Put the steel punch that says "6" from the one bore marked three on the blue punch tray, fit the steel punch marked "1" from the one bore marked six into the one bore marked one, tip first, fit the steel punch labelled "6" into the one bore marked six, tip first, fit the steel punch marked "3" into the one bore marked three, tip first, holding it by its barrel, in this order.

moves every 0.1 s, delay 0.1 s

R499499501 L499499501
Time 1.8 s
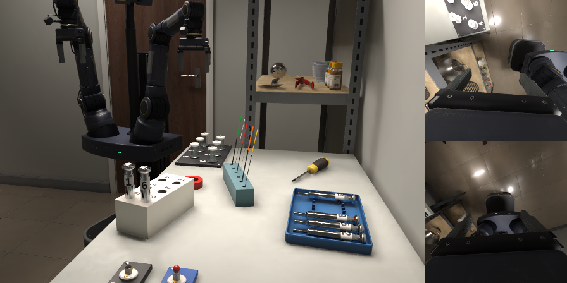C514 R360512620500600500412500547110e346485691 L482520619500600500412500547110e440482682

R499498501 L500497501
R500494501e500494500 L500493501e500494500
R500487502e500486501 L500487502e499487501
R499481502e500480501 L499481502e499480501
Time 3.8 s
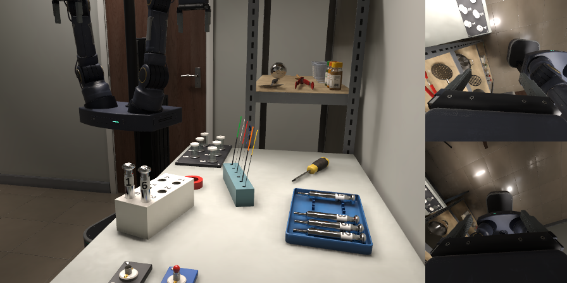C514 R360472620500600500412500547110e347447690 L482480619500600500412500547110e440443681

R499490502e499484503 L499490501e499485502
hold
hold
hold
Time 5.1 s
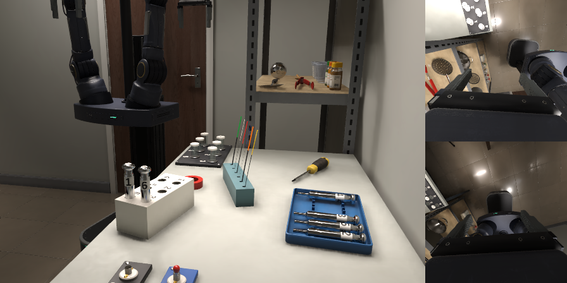C514 R361470613500600500408500540110e343443682 L483478621500600500408500540110e436439680

B525491541
B528490546
B531489551
B534488556
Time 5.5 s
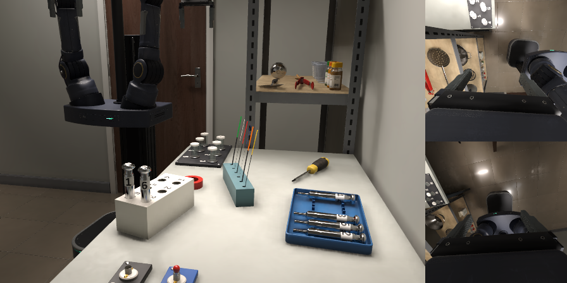C514 R365470601500600500404500527110e337443666 L485478625500600500404500527110e431439677

B537488560
B540487564
B543486569
B545486573
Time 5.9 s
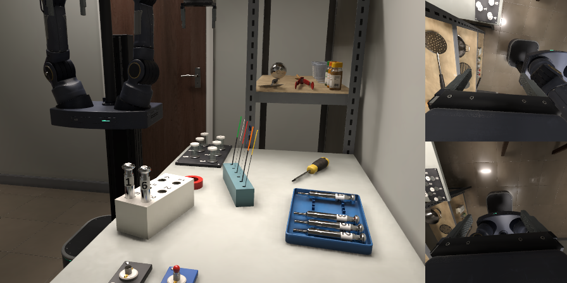C514 R374469584500600500400500508110e334443643 L487478631500600500400500509110e423439672

B545486574
B547485577
B550484581
B553484585
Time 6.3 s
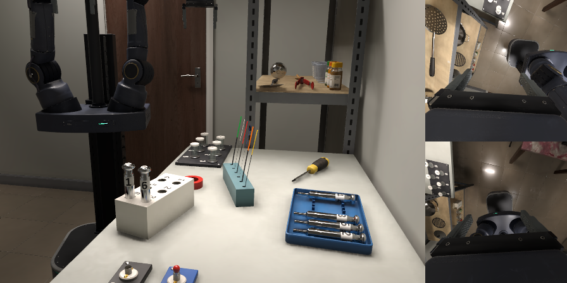C514 R388469567500600500401500485110e336443615 L487478639500600500401500486110e416439663

B552484584
L500500501 B553483586
B554483587
B554484587
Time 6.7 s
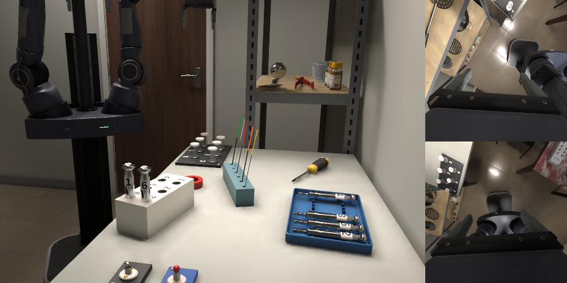C514 R408469552500600500408500461110e345443586 L486478646500600500408500461110e411439653

B554484587
B555483589
B554483588
B553484586
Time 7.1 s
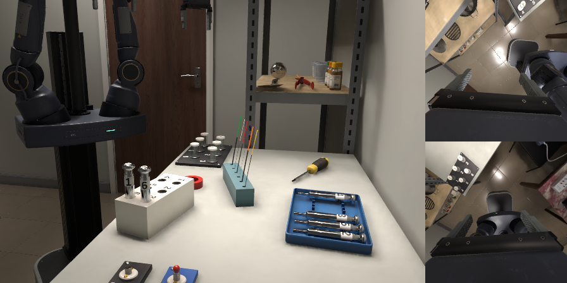C514 R431470542500600500421500438110e362443559 L482478653500600500421500439110e408439640

B551484584
B551484583
B549485579
B549485578
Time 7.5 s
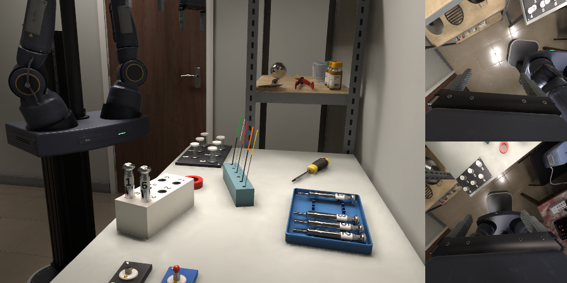C514 R455469539500600500439500421110e384443538 L478478659500600500439500421110e409439629

B546485574
B545485573
B542486569
B540487566
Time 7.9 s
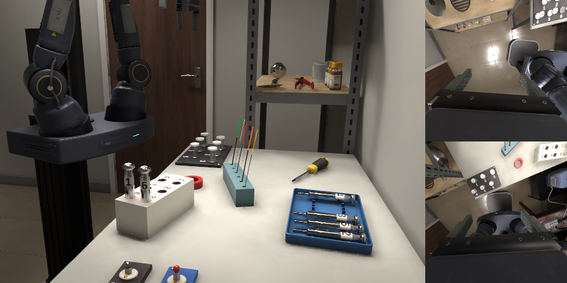C514 R476469541500600500457500410110e407443525 L472478664500600500457500410110e411439619

B536488559
B534489556
B532490552
B528490545
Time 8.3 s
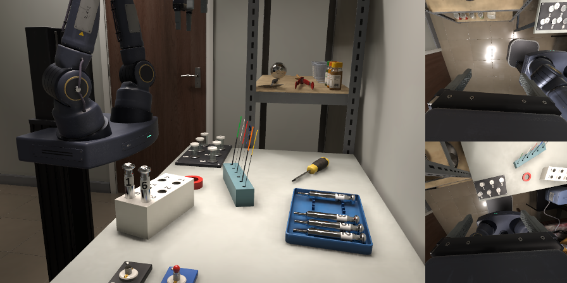C514 R492470546500600500473500404110e426443519 L468478666500600500472500404110e415439612

B525491541
B521492535
B518493531
B515494525
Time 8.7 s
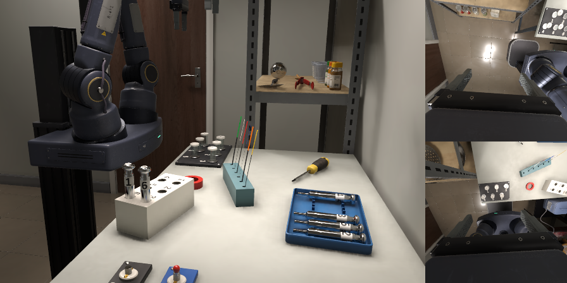C514 R501470551500600500483500401110e439443516 L464478667500600500483500401110e418439607

B512496518
B508497513
B504499507
hold
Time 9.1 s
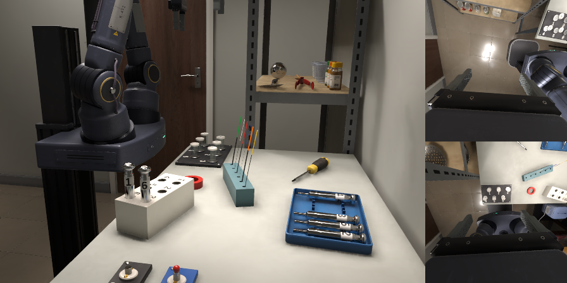C514 R505470553500600500487500401110e444443516 L463478667500600500487500401110e419439606

hold
hold
hold
hold
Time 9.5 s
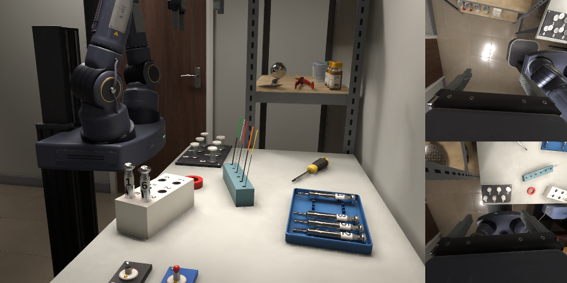C514 R505470553500600500487500401110e444443516 L463478668500600500487500401110e419439606

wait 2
R499500498
R501501496501499500500
R503502494501499501500
R506503491501498502500
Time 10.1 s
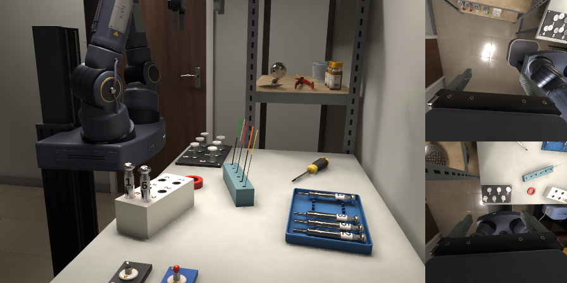C514 R506470552499600501488501401110e444443515 L463478668500600500487500401110e419439606

R508504489502497503500
R510506486503496503500
R511507482504496503500
R512508479504495503500
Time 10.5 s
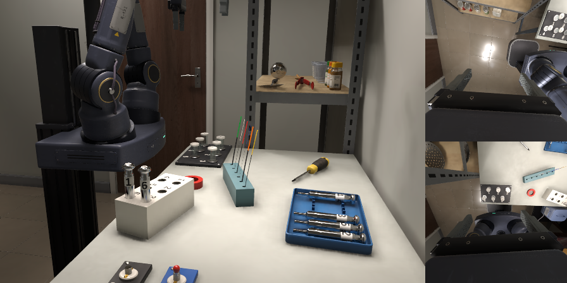C514 R510473546495600504493504400110e448444512 L463478668500600500487500401110e419439606

R514510476505494504500e513504484
R515511474506494504500e515505482
R516512470507494504500e514505481
R515512468507493503500e513505481
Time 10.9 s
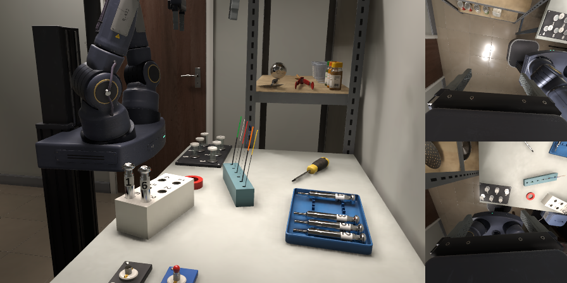C514 R517477536488599512502512401110e454445505 L463478668500600500487500401110e419439606

R515514465508492503500e512506478
R513514463509492502500e511507476
R513515459511493501500e510508474
R511515456511493500500e509508472
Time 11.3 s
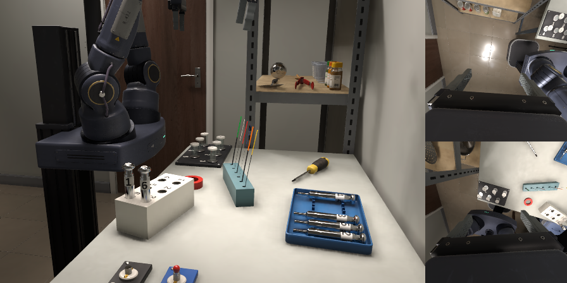C514 R523484520483596524513526404110e459448495 L463478668500600500487500401110e419439606

R509516455511493499500e507508471
R507516453512493498500e505509470
R505517450513493497500e503510469
R502516450513493495500e500510468
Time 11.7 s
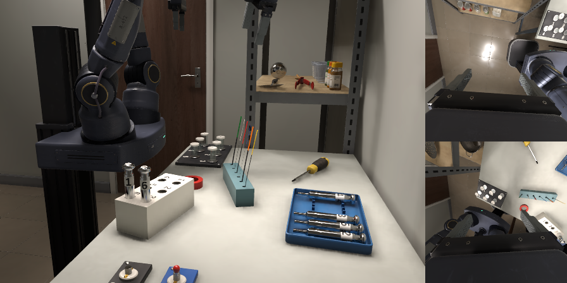C514 R527491500482590539523542412110e461452482 L463478667500600500487500401110e419439606

R499516447513493493500e497510467
R496515448512494492500e495510468
R494516447511495491500e492510468
R491515448511496489500e489510470
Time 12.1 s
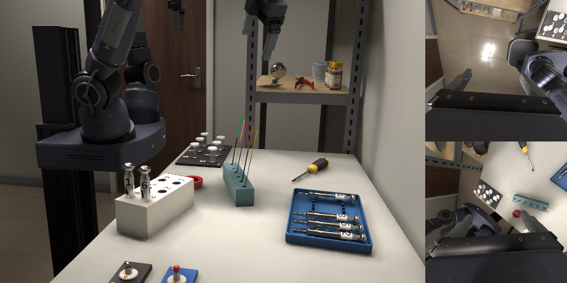C514 R526498478488584554537554424110e458457468 L463478667500600500487500401110e419439606

R487514448510496488500e486510471
R484513448509497487500e484510471
R481511450508497486500e482509474
R479511452507498485500e480508476
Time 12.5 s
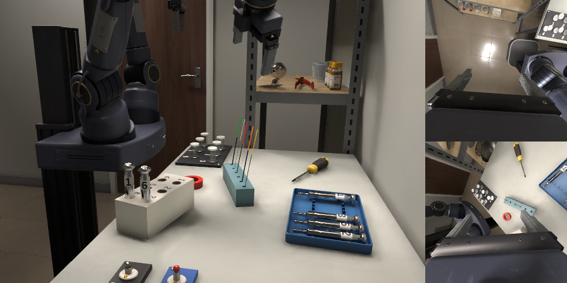C514 R520504456500576565551556434110e451461456 L463478667500600500487500401110e419439606

R477510454505498485500e479507478
R474509455504499485500e477507480
R473507459502499485500e477506483
R472506461501500485500e476505485
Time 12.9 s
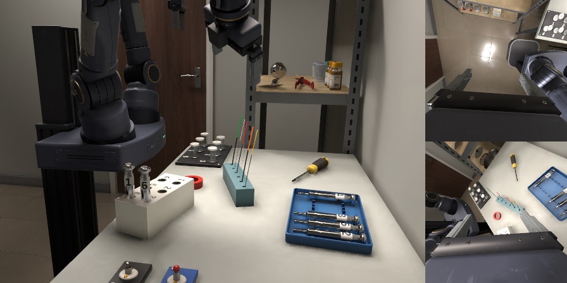C514 R509508436515570569564546439110e442464448 L463478667500600500487500401110e419439606

R472505464500500485500e476504487
R471505466499500485500e476504489
R471504470498501486500e477502492
R471503472498501488500e478503493
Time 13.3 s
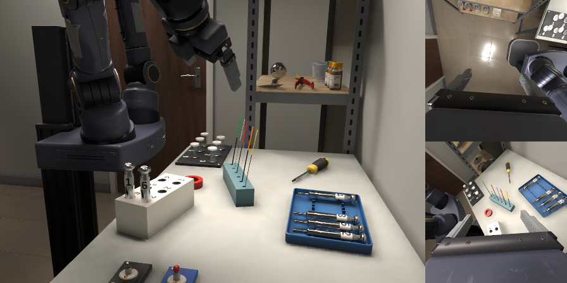C514 R497510421531566568572531438110e431465443 L463478667500600500487500401110e419439606

R472501475497501488500e479502494
R473501478496501489500e481501496
R475501481496501490500e482500498
R477500483496501491500e484501498
